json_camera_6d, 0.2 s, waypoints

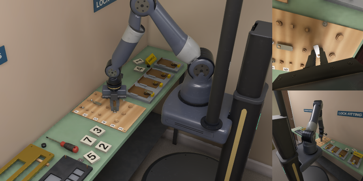R -102 85 1633, -1 82 57, 100 0 2, 15. Base. Camera 1008, 2 -82 -57
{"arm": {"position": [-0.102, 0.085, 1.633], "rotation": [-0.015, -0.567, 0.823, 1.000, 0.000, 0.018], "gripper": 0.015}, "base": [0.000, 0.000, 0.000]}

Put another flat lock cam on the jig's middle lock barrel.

{"arm": {"position": [-0.102, 0.080, 1.629], "rotation": [-0.015, -0.567, 0.824, 1.000, 0.000, 0.019], "gripper": 0.000}, "base": [0.000, 0.000, 0.000]}
